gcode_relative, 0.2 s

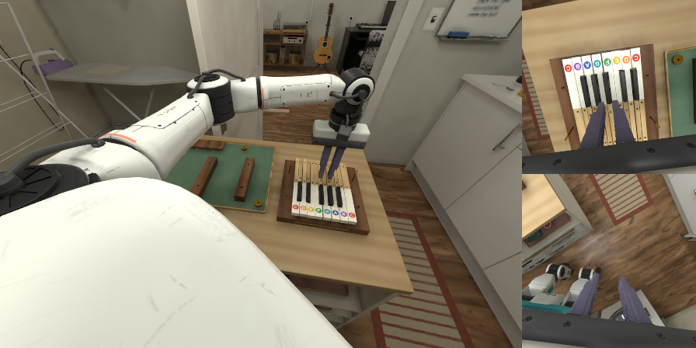R 310 -290 1075, 0 0 -100, -1 -100 -1, 40. L 554 244 939, 0 0 -100, -61 79 0, 15. Base. Head 48 44. Camera 125 61 1349, 48 53 -70, 75 -67 0

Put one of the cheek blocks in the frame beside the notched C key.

T2 G91 G1 X-11.2 Y13.0 Z0.1 A0.0 B0.0 C0.3 S44.3
